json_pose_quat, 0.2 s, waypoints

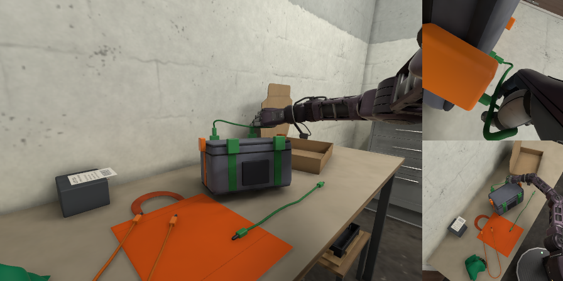R 165 -776 192, 43 -83 -37, 90 43 8, 6, tips 12 31 104, 11 64 106, 6 36 60, -8 34 54, -18 33 48. Base. Camera 282 22 314, 7 -97 -22, -100 -8 1
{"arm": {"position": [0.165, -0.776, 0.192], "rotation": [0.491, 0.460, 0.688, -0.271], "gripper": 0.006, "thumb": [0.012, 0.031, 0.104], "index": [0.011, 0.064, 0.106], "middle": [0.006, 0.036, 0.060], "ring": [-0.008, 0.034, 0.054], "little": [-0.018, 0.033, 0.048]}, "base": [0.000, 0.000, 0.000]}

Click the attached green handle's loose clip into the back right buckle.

{"arm": {"position": [0.161, -0.781, 0.184], "rotation": [0.482, 0.460, 0.692, -0.279], "gripper": 0.000, "index": [0.013, 0.052, 0.105], "middle": [0.005, 0.036, 0.060]}}
